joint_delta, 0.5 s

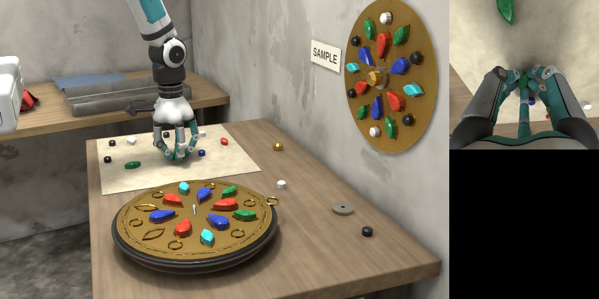R joints -19 41 117 0 22 -5, 488 151 21, 0 0 -100, 91 42 0, 21, tips 0 -19 148, 21 -6 147, 9 12 147, -13 18 147, -19 -6 147. Torso joints 748. Base. Camera 258 -916 470, 30 88 -38, 94 -33 -3

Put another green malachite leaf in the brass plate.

R600392596501511411483t500508496i492502496m496494495r504493497l508503496 B500500500
